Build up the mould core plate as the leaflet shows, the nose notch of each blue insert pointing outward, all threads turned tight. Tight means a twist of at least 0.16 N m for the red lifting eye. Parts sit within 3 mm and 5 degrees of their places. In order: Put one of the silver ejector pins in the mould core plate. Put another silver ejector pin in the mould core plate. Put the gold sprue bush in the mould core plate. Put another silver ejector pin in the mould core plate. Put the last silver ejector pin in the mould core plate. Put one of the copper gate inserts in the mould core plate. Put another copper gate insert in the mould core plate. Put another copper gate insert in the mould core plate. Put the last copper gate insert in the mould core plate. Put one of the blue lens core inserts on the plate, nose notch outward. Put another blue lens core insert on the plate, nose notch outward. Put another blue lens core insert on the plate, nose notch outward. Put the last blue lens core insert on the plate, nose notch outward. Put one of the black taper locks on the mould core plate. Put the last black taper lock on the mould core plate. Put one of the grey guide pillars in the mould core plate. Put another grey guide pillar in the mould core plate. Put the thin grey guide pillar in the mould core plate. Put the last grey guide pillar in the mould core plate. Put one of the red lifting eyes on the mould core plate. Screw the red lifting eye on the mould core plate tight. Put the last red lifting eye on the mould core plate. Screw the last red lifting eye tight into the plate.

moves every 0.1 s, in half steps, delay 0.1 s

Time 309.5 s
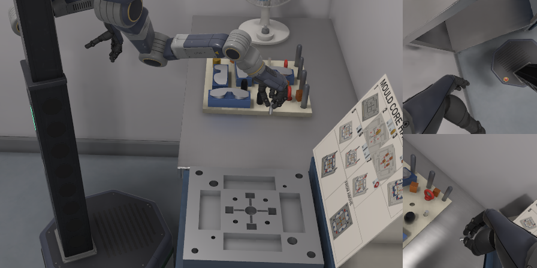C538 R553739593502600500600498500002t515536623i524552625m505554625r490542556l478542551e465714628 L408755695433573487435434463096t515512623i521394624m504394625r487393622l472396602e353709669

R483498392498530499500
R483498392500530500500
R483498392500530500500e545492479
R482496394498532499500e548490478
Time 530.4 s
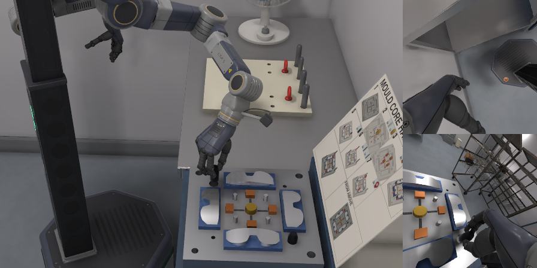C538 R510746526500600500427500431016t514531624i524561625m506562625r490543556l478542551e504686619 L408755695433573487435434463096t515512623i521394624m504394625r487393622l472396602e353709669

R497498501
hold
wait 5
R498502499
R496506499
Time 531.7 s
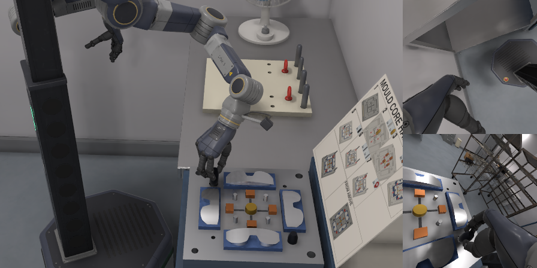C538 R510748526498600500427499431016t514531624i524561625m506562625r490543556l478542551e504687619 L408755695433573487435434463096t515512623i521394624m504394625r487393622l472396602e353709669

R497504501
R497504501
R498504499
R498504499
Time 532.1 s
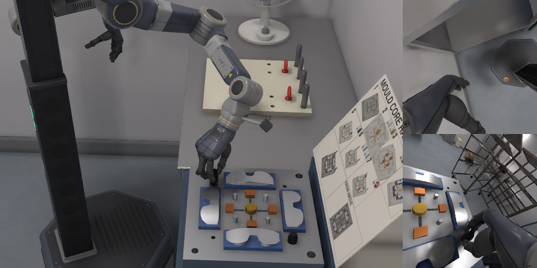C538 R510749526498600500427499431016t514531624i524561625m506562625r490543556l478542551e504688619 L408755695433573487435434463096t515512623i521394624m504394625r487393622l472396602e353709669

R498508499e502498501
R497508501
R497508501
R498508499
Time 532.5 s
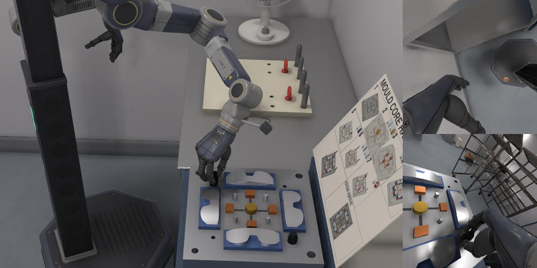C538 R510751526498600500427499431016t514531624i524561625m506562625r490543556l478542551e504688618 L408755695433573487435434463096t515512623i521394624m504394625r487393622l472396602e353709669

R498508499
R497508501
R497508501
R498506499
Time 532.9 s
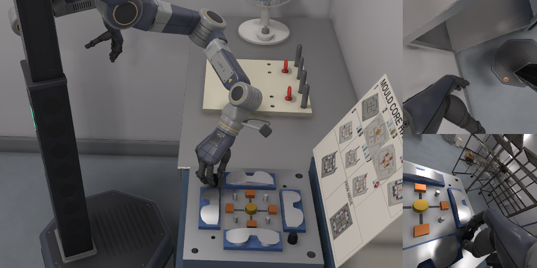C538 R510754526498600500427499431016t514531624i524561625m506562625r490543556l478542551e504690618 L408755695433573487435434463096t515512623i521394624m504394625r487393622l472396602e353709669

hold
hold
R497500501t502514496i498492497m500493497
Rt501505499i499497499m500498499
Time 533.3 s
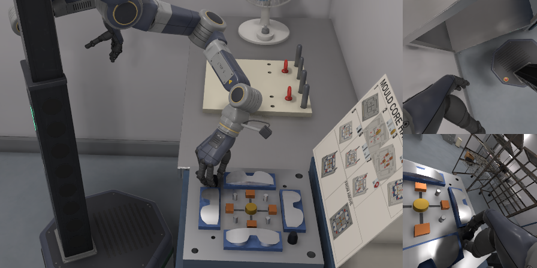C538 R510754526498600500427499431016t514531624i524561625m506562625r490543556l478542551e503690618 L408755695433573487435434463096t515512623i521394624m504394625r487393622l472396602e353709669

Rt500499500i500501500m500501500
R500496500t500498500i500502500m500502500
R500482500t500497500i500503500m500503500
R499466502t500496500i500504500m500504500
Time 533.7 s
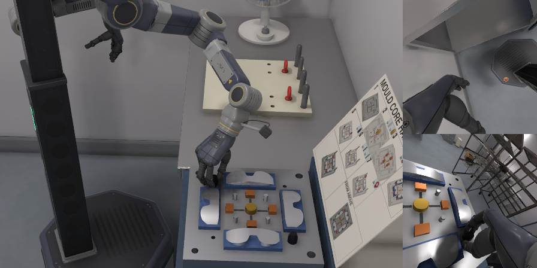C538 R510754526498600500427499431020t514529624i524564626m506565626r490543556l478542551e503690618 L408755695433573487435434463096t515512623i521394624m504394625r487393622l472396602e353709669

R504450510500494500500t501495500i500507500m500506500r500498504l501498502e503476519
R513440522500486500500r500499503l501497503e495470533
R529448551500470500500r500498507l500499504e472476558
R545464576500454500500i500501500m501500500r500499504l500499503e447486578
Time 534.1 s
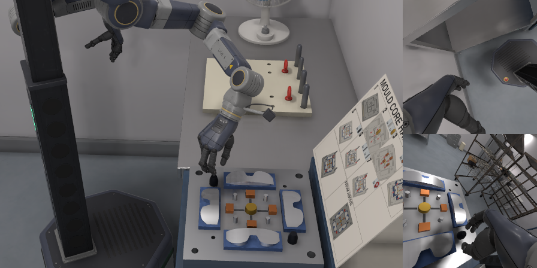C538 R512743530498600500433499426031t514524624i524570626m506570626r490542559l479539553e503685622 L408755695433573487435434463096t515512623i521394624m504394625r487393622l472396602e353709669

R552476590500446500500e436488580
R555482593500444500500r500500502l500500502e430490571
R554488591500446500500l501500502e430492560
R555492589500446500500r500500502e435492549
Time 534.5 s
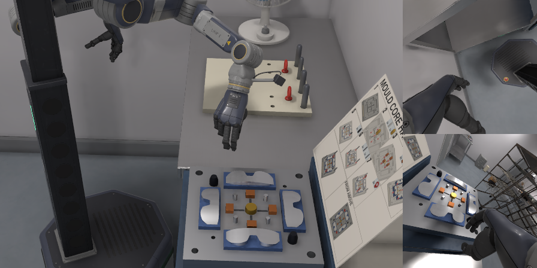C538 R525738550498600499469499405032t515524624i524571626m507570625r490541563l478539556e490682639 L408755695433573487435434463096t515512623i521394624m504394625r487393622l472396602e353709669

R557494590502444501500r500500502l500500502e441492541
R558494592502444501500l500500502e445492534
R556494591503444499500e450490527
R556494591503444499500r500499501e457492521
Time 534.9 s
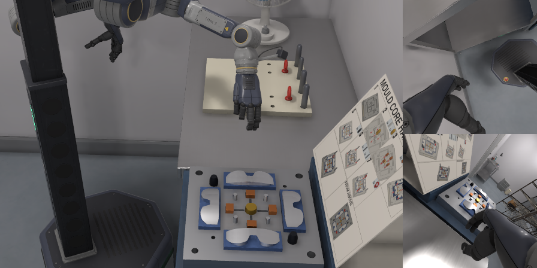C538 R537736571498600499512499401032t515524624i524571626m507570625r490541565l479539559e476681648 L408755695433573487435434463096t515512623i521394624m504394625r487393622l472396602e353709669

R556494591501444498500e465490518
R556494591500444500500e472488515
R556494591502444501500e483486510
R557494590503444499500e491486507
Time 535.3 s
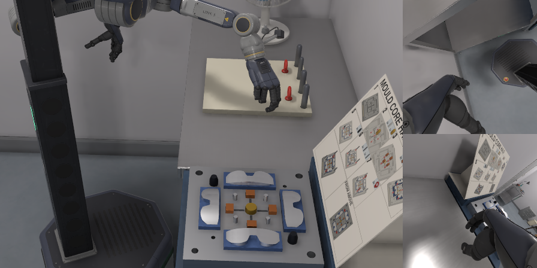C538 R550735592498600499553500415032t515524624i524571626m507570625r490540566l479539559e468679652 L408755695433573487435434463096t515512623i521394624m504394625r487393622l472396602e353709669

R557494590503446499500e495484507
R555492589501446498500e506486502
R555494589501444498500e510482502
R557494590503444499500
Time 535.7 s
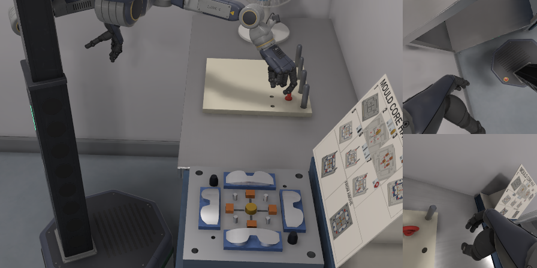C538 R563734613499600499583500445032t515524624i524571626m507570625r490540566l479539559e467675653 L408755695433573487435434463096t515512623i521394624m504394625r487393622l472396602e353709669

R556494591503444499500
R557496590503444499500
R555502589503444499500e545484486
R554508586503446499500e549486481
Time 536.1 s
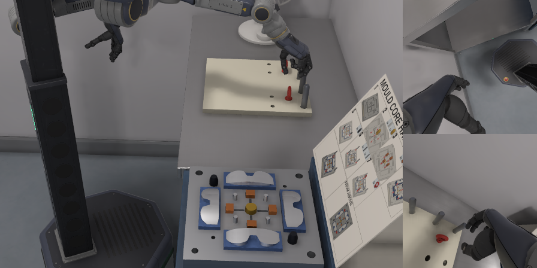C538 R575733633500600499599500485032t515524624i524571626m507570625r490540566l479539559e473672652 L408755695433573487435434463096t515512623i521394624m504394625r487393622l472396602e353709669

R547514575503454499500e548496476
R538518561503462499500
R524526538503474499500
R512528518501486498500
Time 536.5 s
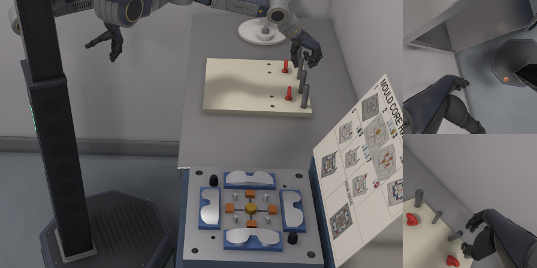C538 R585736650500600500598500518032t515524624i524571626m507570625r490540566l479539559e483670647 L408755695433573487435434463096t515512623i521394624m504394625r487393622l472396602e353709669

R502518505
R498506499502500501500
hold
hold
